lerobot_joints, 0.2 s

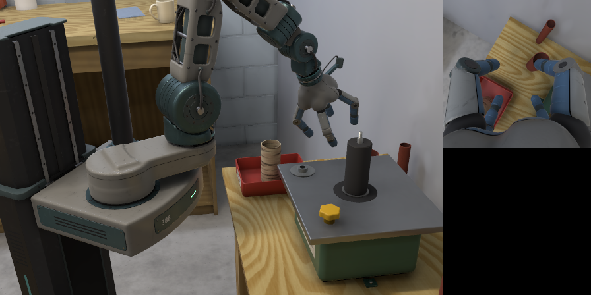R joints -56 2 4 131 -2 17 127, 381 466 186, 24 38 -89, 34 -89 -29, 98, tips 0 -58 158, 58 0 158, 0 59 158, -58 0 158. Torso joints 570. Base. Camera 675 -702 712, -42 79 -44, 89 45 -4
{"j1.pos": -55.6, "j2.pos": 1.6, "j3.pos": 4.5, "j4.pos": 131.4, "j5.pos": -1.6, "j6.pos": 17.3, "j7.pos": 127.3, "grip.pos": 61, "thumb_x.pos": 0.0, "thumb_y.pos": -58.4, "thumb_z.pos": 157.5, "index_x.pos": 58.2, "index_y.pos": 0.0, "index_z.pos": 157.7, "middle_x.pos": 0.0, "middle_y.pos": 58.6, "middle_z.pos": 157.8, "ring_x.pos": -58.3, "ring_y.pos": 0.0, "ring_z.pos": 157.7, "t1.pos": 569.6, "forward.pos": 0.0, "left.pos": 0.0, "turn_left.pos": 0.0}

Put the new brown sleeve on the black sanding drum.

{"j1.pos": -57.3, "j2.pos": 3.5, "j3.pos": 7.9, "j4.pos": 128.6, "j5.pos": 2.6, "j6.pos": 14.2, "j7.pos": 133.8, "grip.pos": 61, "thumb_x.pos": 0.0, "thumb_y.pos": -58.8, "thumb_z.pos": 158.0, "index_x.pos": 58.0, "index_y.pos": 0.0, "index_z.pos": 157.5, "middle_x.pos": 0.0, "middle_y.pos": 58.9, "middle_z.pos": 157.8, "ring_x.pos": -58.6, "ring_y.pos": 0.0, "ring_z.pos": 157.7, "t1.pos": 569.6, "forward.pos": 0.2, "left.pos": 0.0, "turn_left.pos": 0.0}
